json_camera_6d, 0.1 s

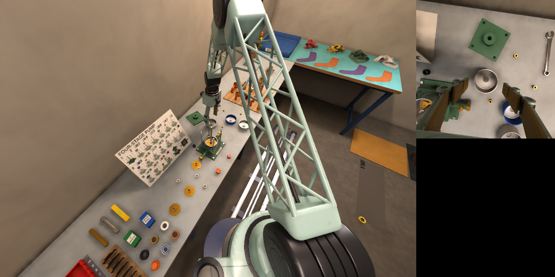R 26 -162 1176, 0 58 81, 55 -68 49, 106. Base. Head -2 55. Camera 1761, 0 -58 -82
{"arm": {"position": [0.026, -0.162, 1.176], "rotation": [-0.838, -0.442, 0.320, 0.546, -0.680, 0.490], "gripper": 0.106}, "base": [0.000, 0.000, 0.000], "head": [-0.038, 0.955]}

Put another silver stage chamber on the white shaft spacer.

{"arm": {"position": [0.026, -0.158, 1.181], "rotation": [-0.838, -0.446, 0.315, 0.546, -0.685, 0.483], "gripper": 0.106}, "base": [0.000, 0.000, 0.000], "head": [-0.037, 0.955]}
